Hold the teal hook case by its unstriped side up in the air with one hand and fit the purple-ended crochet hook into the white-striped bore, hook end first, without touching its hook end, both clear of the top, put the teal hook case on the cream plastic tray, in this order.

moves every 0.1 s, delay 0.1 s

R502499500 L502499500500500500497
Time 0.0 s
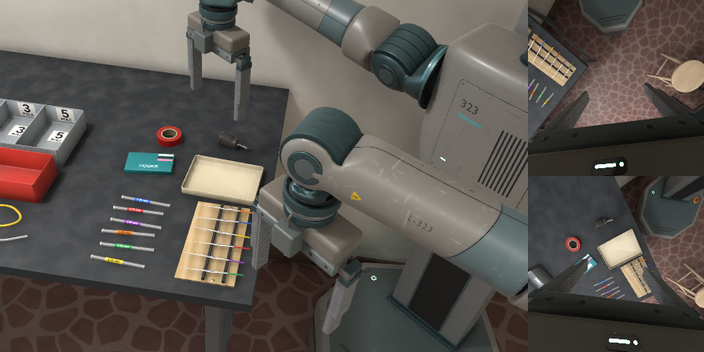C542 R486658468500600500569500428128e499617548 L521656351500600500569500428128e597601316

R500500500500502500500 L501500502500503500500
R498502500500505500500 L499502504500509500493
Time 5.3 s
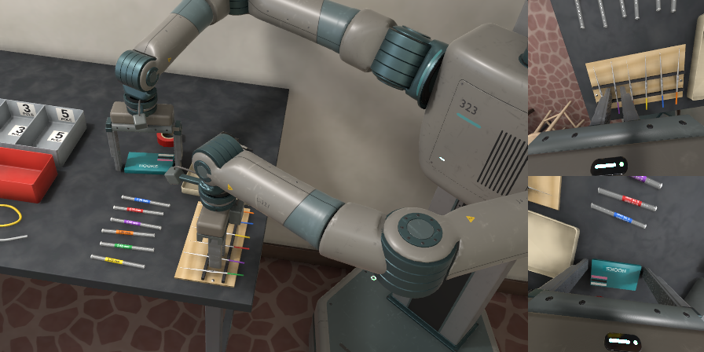C542 R446713473500600500400500499128e493628542 L490711407500600500517500599020e562640360

R501499500500500500460 L501499500500500500480
R501499500500500500460
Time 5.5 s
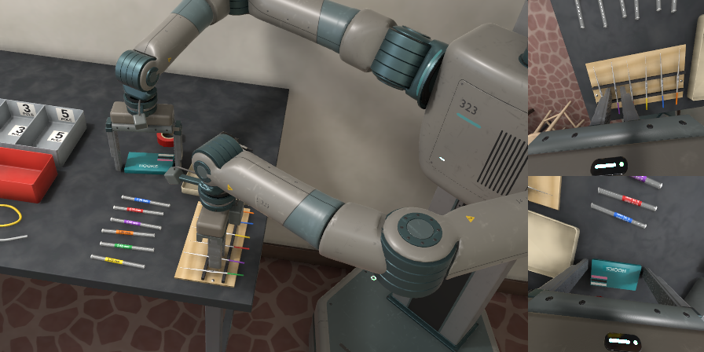C542 R446713473500600500400500499128e493628542 L490712407500600500516500599017e562640360

R501499500500500500460
R501499500500500500490 L502499500
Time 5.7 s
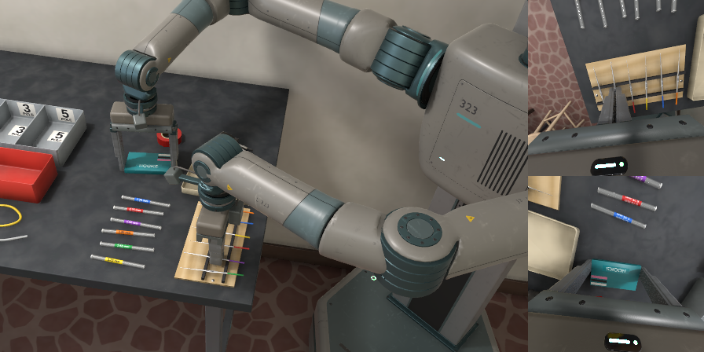C542 R445713473500600500400500499109e493628542 L490711407500600500517500599003e562640360

R501499500500500500490
R501499500500500500490
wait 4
R502493500 L501494500
R502487499 L502488500
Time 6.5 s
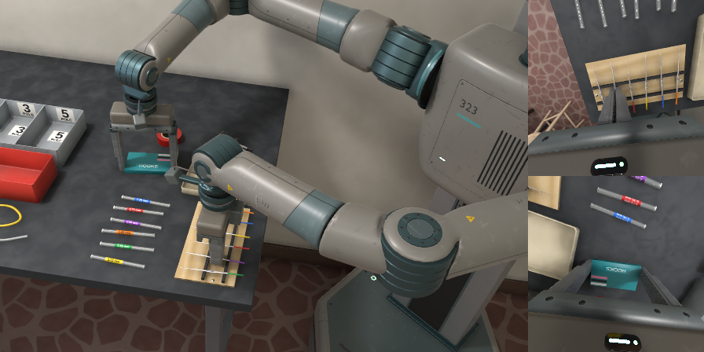C542 R445713473500600500400500499109e493628542 L490712407500600500517500599003e562640360

R503478495500502500500 L503479499499501501500
R506472488501504500500 L505473497498502502500
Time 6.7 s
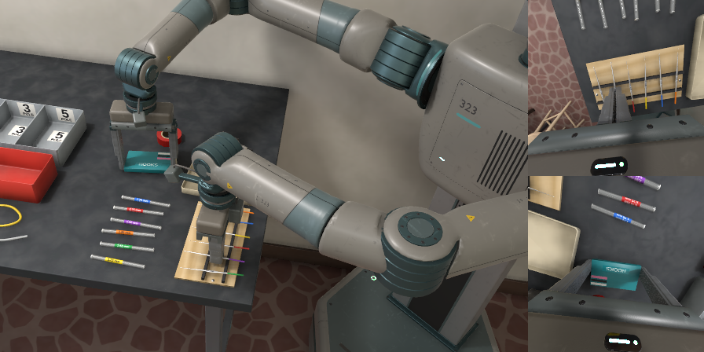C542 R445711473500600500400500499109e493628542 L490710407500600500517500599003e562639360

R510470474502508500500 L508472492495505503500
R515473462503512499500 L512474486492509504500
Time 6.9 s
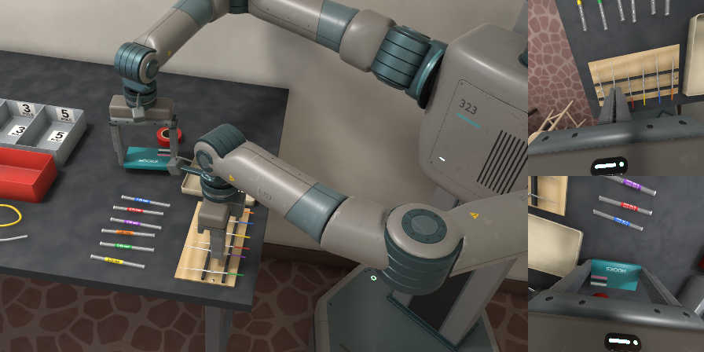C542 R446707471500600500400500502109e493627542 L491705407499600499518501598003e562637359

R519477450503516499500 L515478482489512505500
R522480443503518498500 L517481480488514506500
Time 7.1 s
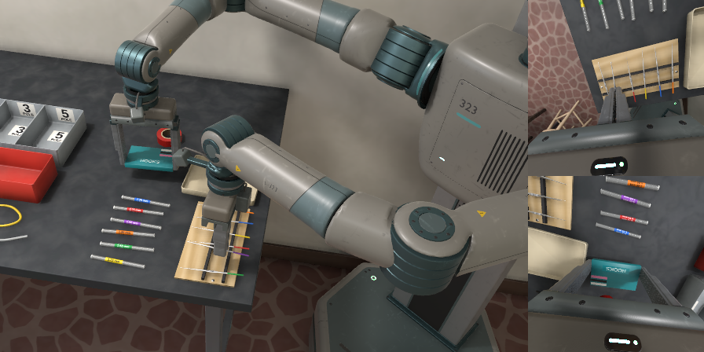C542 R449702465501600502400501509109e491625538 L493701405496600494523506597003e563634357

R523481440503519498500 L518482479487515507500
R524481439503519498500 L518482479487515507500
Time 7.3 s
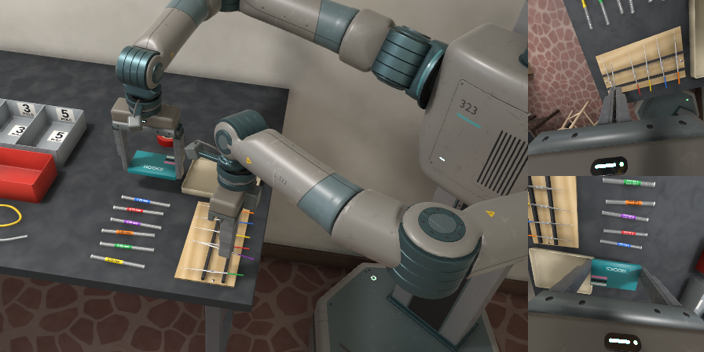C542 R453699455502600504402501519109e487621532 L495698401492599488530514594003e564630354

R524482438503520499500 L518482479486515507500e508474484
R524482438503520499500 L518482479486515507500e509473484
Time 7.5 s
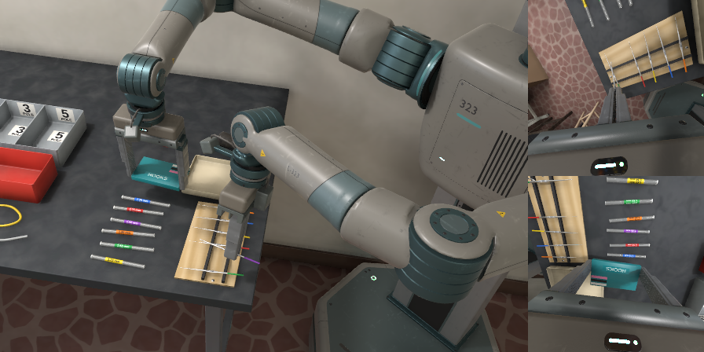C542 R457697446503600506405502530109e484618523 L498696398487597481538523590003e566627350

R524482438503520499500 L518482480486516507500e509475485
R524482439503520498500 L518482480487516507500
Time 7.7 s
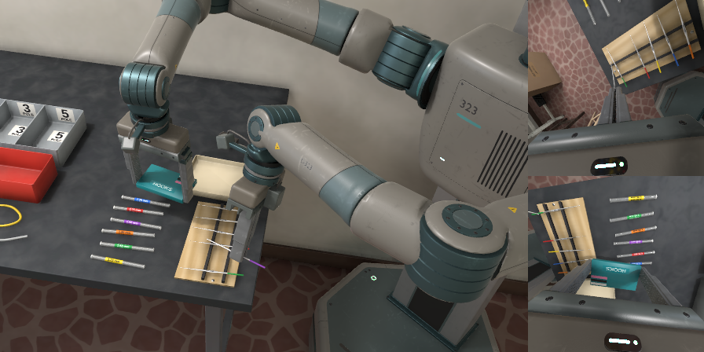C542 R461694436504600507409501541109e481614514 L501693395481595474544532584003e568622347

R524482438503520499500 L518481480487515507500
R523483440503519499500e491482440 L516482482487514507500
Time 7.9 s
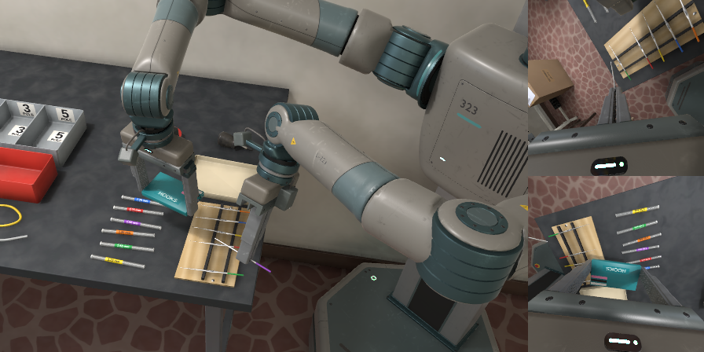C542 R465691426506599509414501551109e479611505 L504690392475592469550540577003e570618344

R521484447502517499500e494484445 L512484487489512506500
R517487457502514499500e497487456 L506488494491510504500
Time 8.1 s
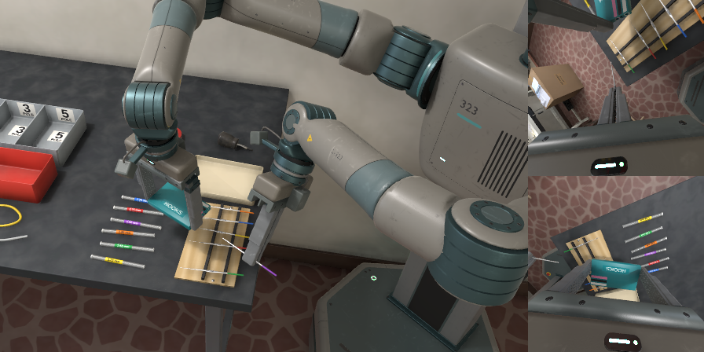C542 R469689416508599510420500560109e477608495 L507687389469588465555547569003e572615342

R512491471 L499492502494506502500
R507495484500505500500 L493496509
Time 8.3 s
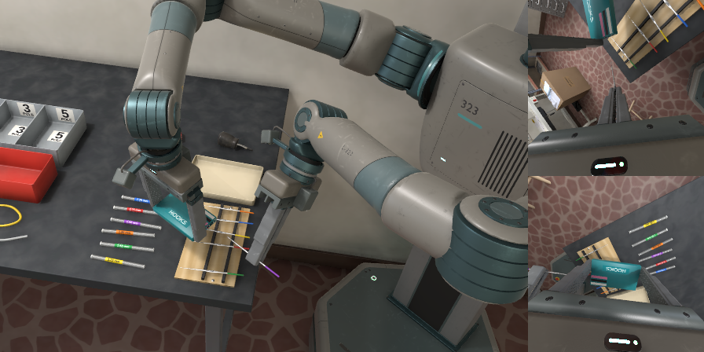C542 R472686409509599511425500566109e477605487 L508685388465586462557552564003e573612341

L491497511
R502498498 L492498509
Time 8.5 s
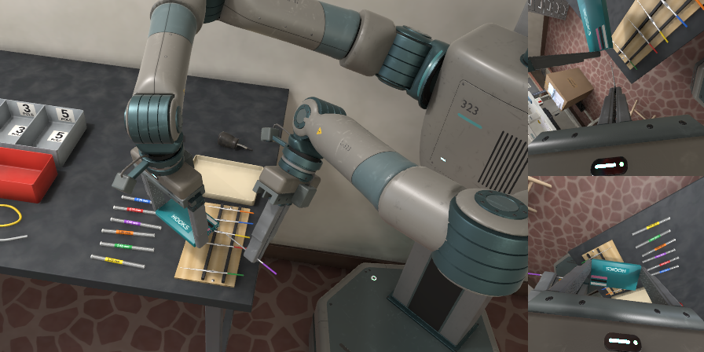C542 R473686407509599511427500568109e477604483 L506685389464585461558553562003e572611343

L496498506500501501500
hold
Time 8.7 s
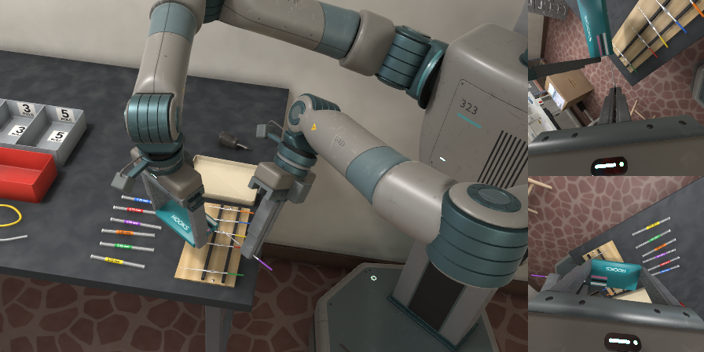C542 R473686407510599510427500569109e477604483 L504685391464585461558553562003e571611345

L501499500
hold
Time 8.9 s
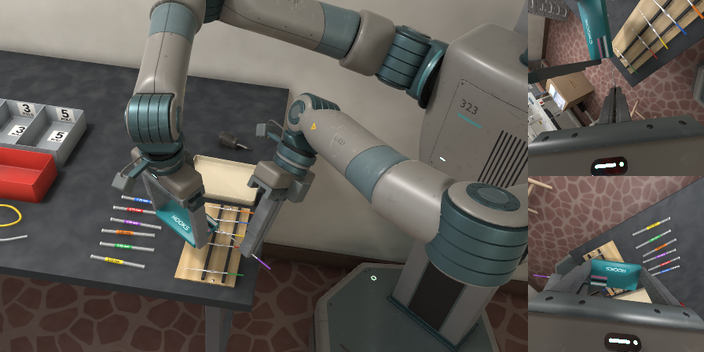C542 R473686406509599510427500569109e477604483 L504685391463585461558553561003e570611345

hold
hold
hold
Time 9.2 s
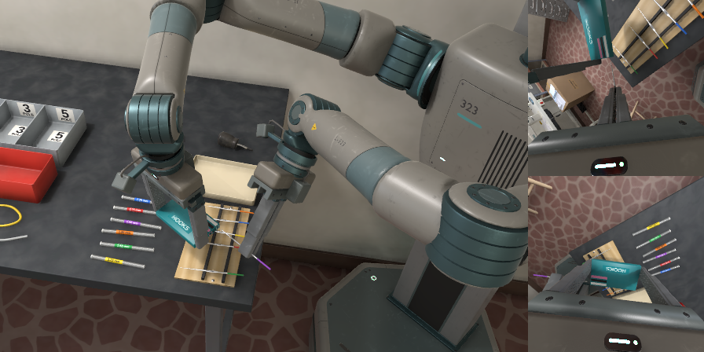C542 R473686406509599510427500569109e477604483 L504685391463585461558553561003e571611345

hold
L500499501
L499500503501499500500
L497500504
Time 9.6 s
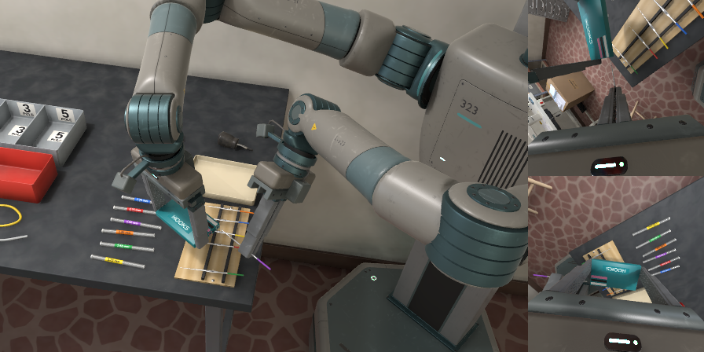C542 R473686407509599510427500569109e477604483 L504685391463585461558553561003e570611345

L497499505
L496499505
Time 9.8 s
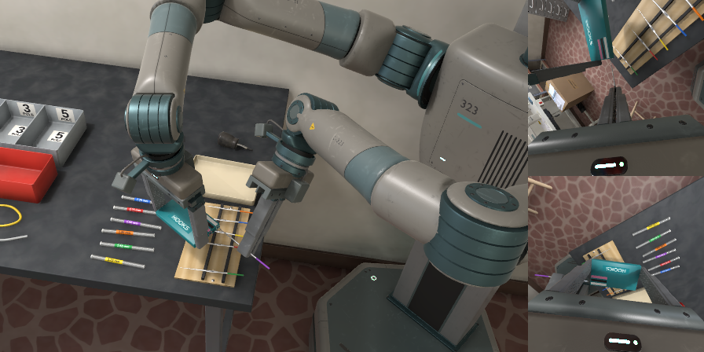C542 R473686407509599510427500569109e477604483 L503685392464585462558553562003e570611346

L497499505
L498499504
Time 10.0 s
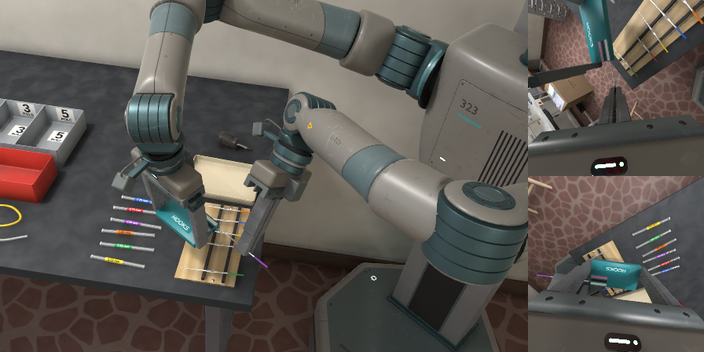C542 R473686407509599510427500569109e477604483 L503685392464585462558553562003e570612347

hold
hold
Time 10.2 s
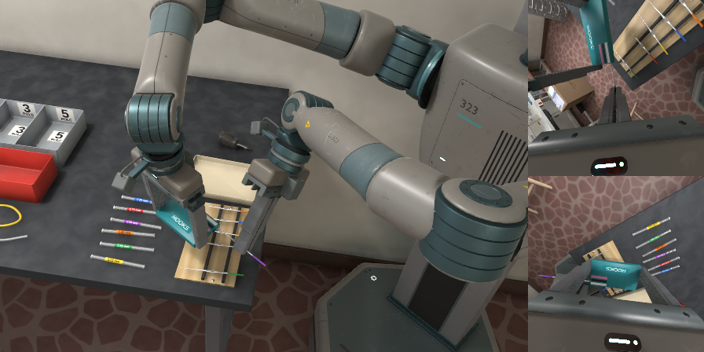C542 R473686407509599510427500569109e477604483 L502685393464585462558553562003e569612347

hold
L498499503
L495499507
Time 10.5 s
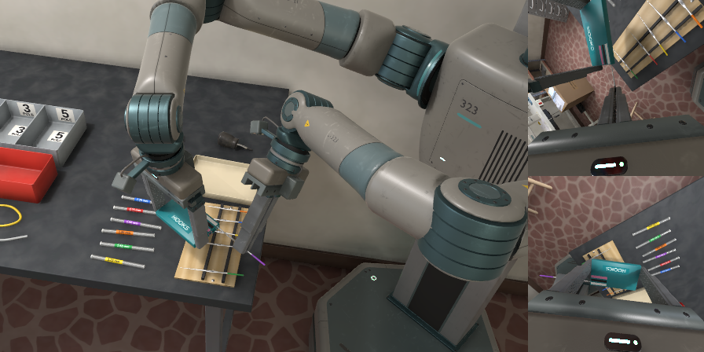C542 R473686407509599510427500569109e477604483 L502685393464585462558553562003e569612348

L489499513
L485499517499501500500
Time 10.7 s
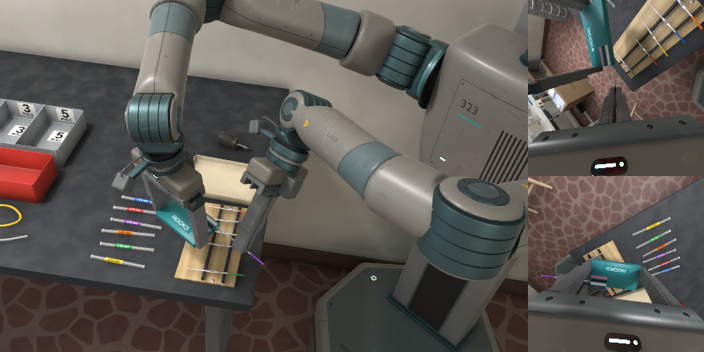C542 R473686406509599510427500569109e477604483 L501685394464585462558553562003e569612349

L483499519
L484498517
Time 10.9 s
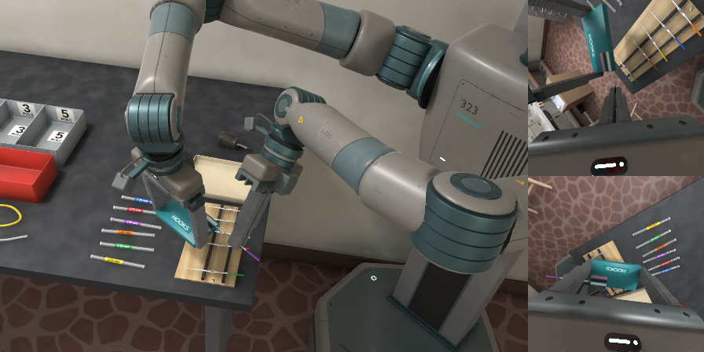C542 R473686407509599510427500569109e477604483 L498685396464585462558553562003e567612352

L489498513
L493498508
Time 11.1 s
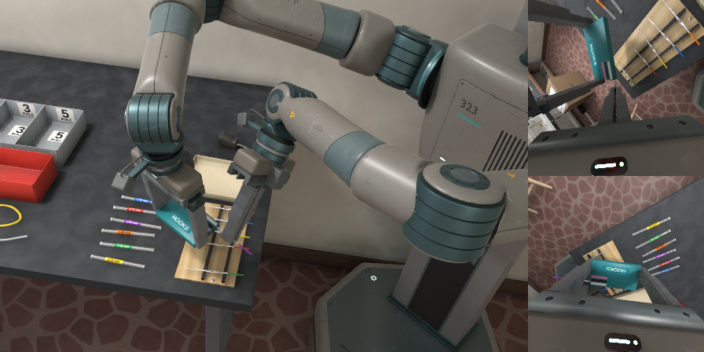C542 R473686407509599510427500569109e477604483 L495685399464585461559553562003e565613356

hold
L500499502500500501510
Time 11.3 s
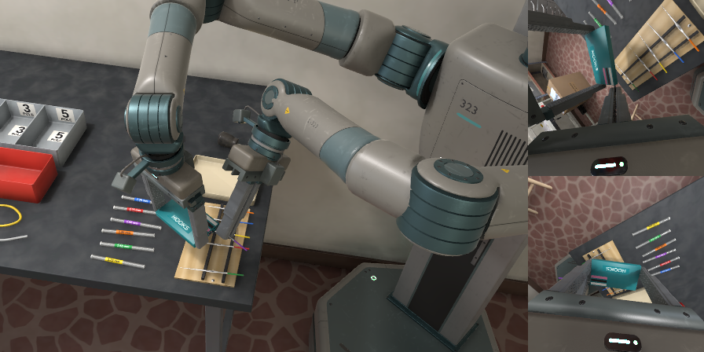C542 R473686407509599510427500569109e477604483 L493685401464585461559553561003e565613358

L501499501
hold
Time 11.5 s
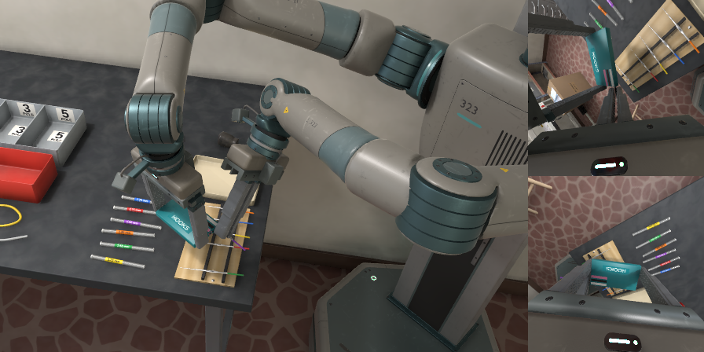C542 R473686406509599510427500569109e477604483 L493685401464585461558553561013e564613358

hold
L502499499
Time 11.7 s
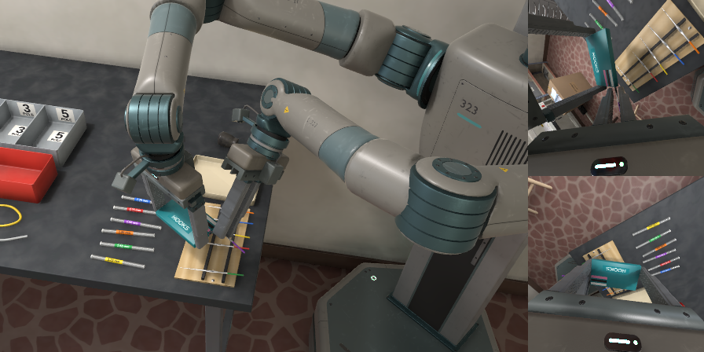C542 R473686407509599510427500569109e477604483 L493685401463585461558553561013e564613358

L504500497501500500500
L508500493501500501500
L513501488502500502500
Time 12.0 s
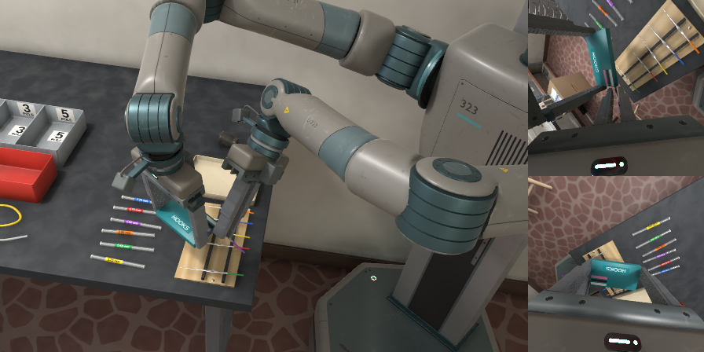C542 R473686407509599510427500569109e477604483 L493685401463585461558553561013e564613358

L518502483503500503500
L521503480504500503500
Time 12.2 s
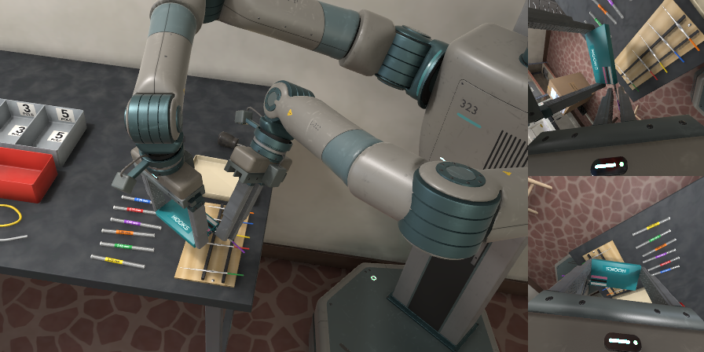C542 R473686407509599510427500569109e477604483 L494685400463585462558553562013e565613355

L521504479503500503500
L518503482503500502500
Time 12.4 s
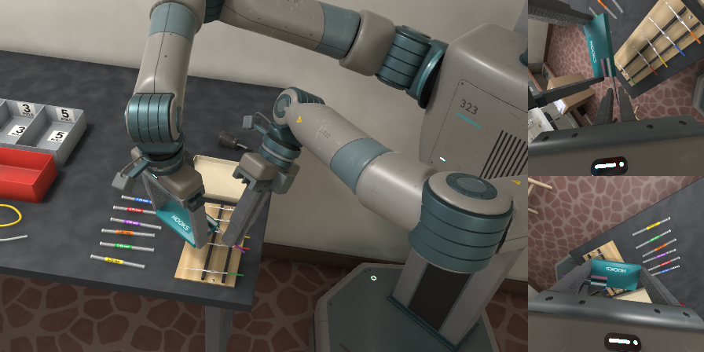C542 R473686407509599510427500569109e477604483 L498686397461585464557553563013e568613350

L514502487
L509500492501500501500
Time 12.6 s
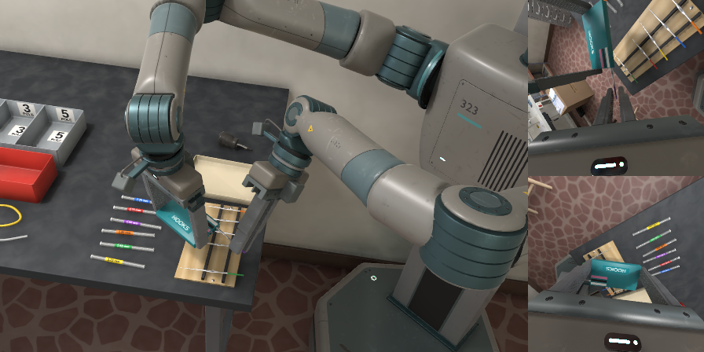C542 R473686406509599510427500569109e477604483 L501687394459584465556553564013e570613345

hold
hold
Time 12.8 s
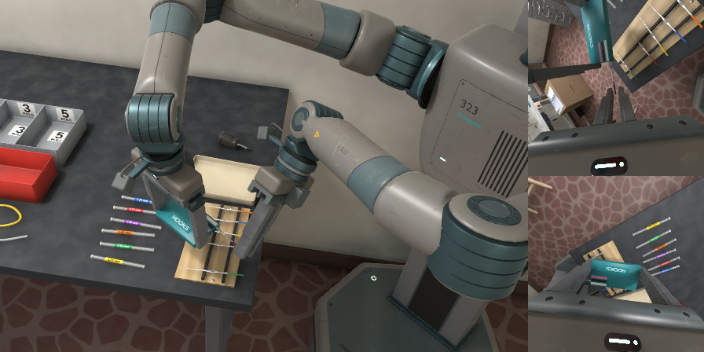C542 R473686406509599510427500569109e477604483 L503687392459585466556553564013e571614343

hold
L501499500500499500487
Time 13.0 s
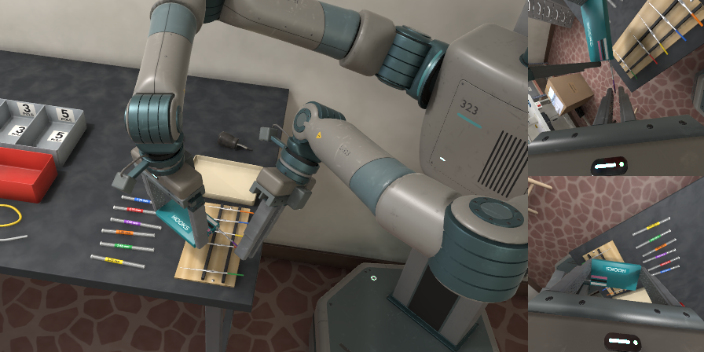C542 R473686407509599510427500569109e477604483 L503687392458584466555553564013e571614342

hold
hold
